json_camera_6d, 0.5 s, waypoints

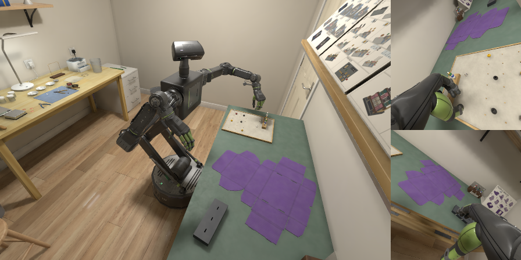R -67 54 894, -6 80 60, 89 31 -32, 96, tips 15 -12 123, 21 106 124, 4 106 125, -13 107 122, -28 104 102. L 470 -177 1494, -6 80 60, -34 -58 74, 22, tips 15 -29 124, 23 -66 125, 6 -66 125, -10 -40 65, -21 -39 59. Base. Camera 835, 6 -80 -60
{"right": {"position": [-0.067, 0.054, 0.894], "rotation": [0.447, -0.517, 0.730, 0.893, 0.315, -0.323], "gripper": 0.096, "thumb": [0.015, -0.012, 0.123], "index": [0.021, 0.106, 0.124], "middle": [0.004, 0.106, 0.125], "ring": [-0.013, 0.107, 0.122], "little": [-0.028, 0.104, 0.102]}, "left": {"position": [0.470, -0.177, 1.494], "rotation": [-0.938, 0.164, -0.307, -0.343, -0.580, 0.738], "gripper": 0.022, "thumb": [0.015, -0.029, 0.124], "index": [0.023, -0.066, 0.125], "middle": [0.006, -0.066, 0.125], "ring": [-0.010, -0.040, 0.065], "little": [-0.021, -0.039, 0.059]}, "base": [0.000, 0.000, 0.000]}

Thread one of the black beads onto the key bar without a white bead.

{"right": {"position": [-0.068, 0.054, 0.895], "rotation": [0.447, -0.517, 0.731, 0.893, 0.314, -0.323], "gripper": 0.096, "thumb": [0.015, -0.012, 0.123], "index": [0.021, 0.106, 0.124], "middle": [0.004, 0.106, 0.125], "ring": [-0.013, 0.107, 0.122], "little": [-0.028, 0.104, 0.102]}, "left": {"position": [0.405, -0.171, 1.522], "rotation": [-0.938, 0.162, -0.307, -0.342, -0.581, 0.738], "gripper": 0.023, "thumb": [0.015, -0.028, 0.124], "index": [0.024, -0.066, 0.125], "middle": [0.006, -0.066, 0.126], "ring": [-0.010, -0.040, 0.066], "little": [-0.021, -0.039, 0.059]}, "base": [0.000, 0.000, 0.000]}
